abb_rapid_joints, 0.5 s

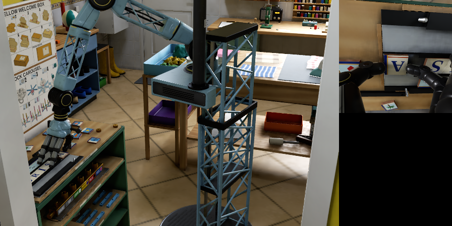R joints -43 57 14 102 -38 20 -20, 461 548 30, 7 8 -99, -29 96 5, 41, tips 0 -33 158, 30 118 162, 0 32 160, -30 117 163. Torso joints 687. Base. Camera -979 1643 978, 55 -74 -40, -80 -59 -1
MoveAbsJ [-43.1,56.5,14.3,102.3,-38.3,19.9,-20.3], vmax, fine, tool0;
g_MoveTo 41.2;
Set_thumb [0.0,-32.9,158.1];
Set_index [30.3,117.9,161.9];
Set_middle [0.0,31.6,160.3];
Set_ring [-30.3,117.1,163.0];
Set_torso [687.1];
Set_base [0.0,0.0,0.0];

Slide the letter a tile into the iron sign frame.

MoveAbsJ [-37.8,58.8,20.3,99.3,-35.7,26.0,-25.5], vmax, fine, tool0;
g_MoveTo 41.4;
Set_thumb [0.0,-33.9,158.2];
Set_index [30.3,117.6,161.7];
Set_middle [0.0,32.7,160.3];
Set_ring [-30.3,117.0,163.1];
